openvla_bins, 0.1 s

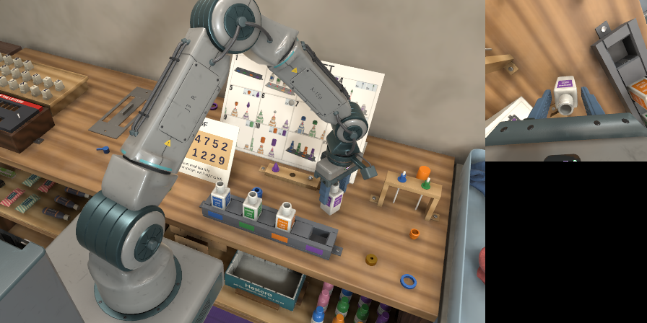R 226 79 1048, 0 73 68, -80 41 -43, 54. Base. Camera 832, 0 -73 -68

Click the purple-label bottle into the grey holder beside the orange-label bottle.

128 129 129 128 128 128 125 128 128 128
